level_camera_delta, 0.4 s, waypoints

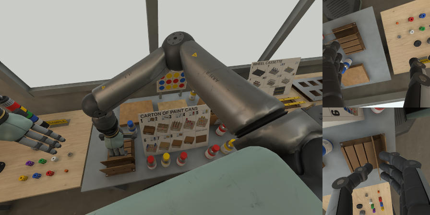R -192 591 201, 2 99 -11, 8 -12 -99, 12, tips 0 -16 145, 23 14 147, 0 14 147, -23 14 147. L -448 430 173, 1 100 -1, -98 1 18, 126, tips 0 76 145, 23 -74 147, 0 -74 147, -23 -74 147. Base. Camera 805, 0 79 61, 100 0 0

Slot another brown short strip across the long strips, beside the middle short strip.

R489586491500489501501t500500500i500500500m500500500r500500500 L501500500 B500500500
